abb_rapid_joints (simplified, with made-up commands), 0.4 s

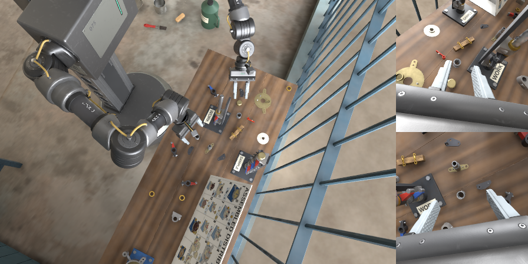R joints 94 21 -116 109 -66 -25 10, 542 -170 874, 36 -3 -93, -23 -97 -6, 89. L joints 81 28 -110 79 -16 9 -101, 663 76 879, 32 -69 -65, -91 -42 0, 39. Torso joints 745. Base. Camera 685 -430 2016, -11 23 -97, 91 42 0
T_ROB_R: MoveAbsJ [94.4,21.5,-116.2,109.2,-65.6,-25.3,9.7], v10, fine, tool0;
T_ROB_R: g_MoveTo 89.1;
T_ROB_L: MoveAbsJ [81.3,28.3,-110.3,78.8,-16.3,8.9,-101.2], v10, fine, tool0;
T_ROB_L: g_MoveTo 39.0;
Set_torso [744.5];
Set_base [0.0,0.0,0.0];

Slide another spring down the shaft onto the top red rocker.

T_ROB_R: MoveAbsJ [91.5,19.2,-116.2,97.0,-71.6,-10.4,39.7], v150, fine, tool0;
T_ROB_L: MoveAbsJ [75.3,15.6,-112.1,55.9,-13.6,22.8,-107.5], v300, fine, tool0;
Set_torso [740.9];
